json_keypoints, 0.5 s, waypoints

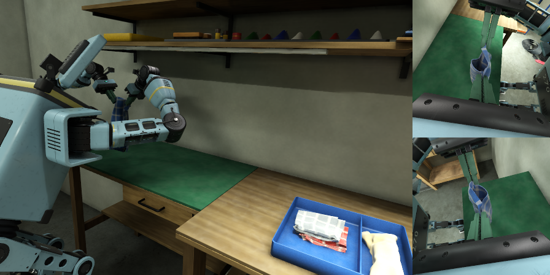R 474 -69 309, 2 69 -72, 100 -5 -2, 2. L 474 30 308, -2 -70 -72, -100 5 -2, 2. Base. Camera -477 -1053 513, 84 47 -27, 50 -86 5
{"right": {"points": [471.1, -152.4, 395.5, 462.5, -68.5, 309.4, 484.8, -69.6, 309.0]}, "left": {"points": [476.1, 114.0, 394.4, 462.6, 30.9, 308.1, 485.0, 29.8, 308.5]}, "base": [0.0, 0.0, 0.000]}

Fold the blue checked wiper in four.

{"right": {"points": [496.6, -172.4, 409.6, 468.6, -85.8, 330.7, 488.3, -81.9, 330.6]}, "left": {"points": [434.7, 106.4, 409.5, 443.5, 16.1, 330.4, 463.3, 20.1, 330.5]}}
